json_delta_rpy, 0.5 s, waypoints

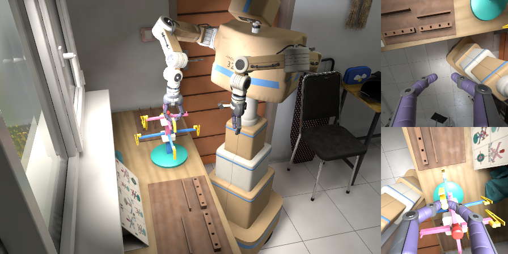R 424 -190 314, 4 -1 -100, 61 -79 3, 6, tips 0 -11 144, 0 11 146. L 356 120 349, 0 -1 -100, -72 -70 0, 27, tips 0 22 146, 0 -22 147. Base. Camera 1419 688 1177, -65 -51 -57, -61 79 -1

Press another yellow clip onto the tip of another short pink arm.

{"right": {"position": {"x": 10.5, "y": -6.8, "z": -5.2}, "rotation": {"roll": -1.1, "pitch": -1.2, "yaw": 0.5}, "grip": 0.00, "thumb": {"thumb_x": 0.0, "thumb_y": 28.6, "thumb_z": -18.3}, "index": {"index_x": 0.0, "index_y": -44.0, "index_z": -32.0}}, "left": {"position": {"x": -0.1, "y": -0.1, "z": 0.0}, "rotation": {"roll": 0.4, "pitch": 0.0, "yaw": -0.2}, "thumb": {"thumb_x": 0.0, "thumb_y": 0.4, "thumb_z": -0.3}, "index": {"index_x": 0.0, "index_y": 0.6, "index_z": -0.9}}, "base": {"forward": -0.3, "left": 0.1, "turn_left": 0.0}}
